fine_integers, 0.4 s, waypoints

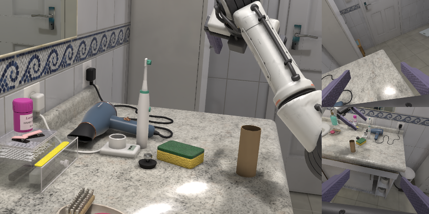R 331 -18 310, 30 76 -58, 92 -38 -3, 128. L 382 471 252, 71 -51 -49, -65 -75 -16, 128. Camera -511 971 389, 91 -31 -26, -31 -95 6
33079,-1848,30973,-20086,-13165,-10086,12800,38197,47109,25166,23287,-9927,14492,12800

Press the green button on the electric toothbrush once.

33079,-1848,30973,-20086,-13165,-10086,12800,38328,48099,24976,23511,-9732,14393,8800
